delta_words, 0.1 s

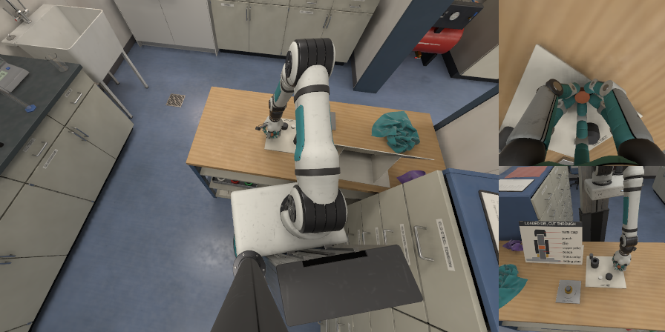R 133 909 604, 0 100 0, 46 0 89, 23, tips 0 -19 147, 19 -6 148, 12 16 148, -11 16 148, -18 -6 148. Base. Camera 934, 0 92 40, 100 0 0

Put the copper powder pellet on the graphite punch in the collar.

R right 0 close 16t500505497i492502495m495493495r505493495l508503495 B500500500
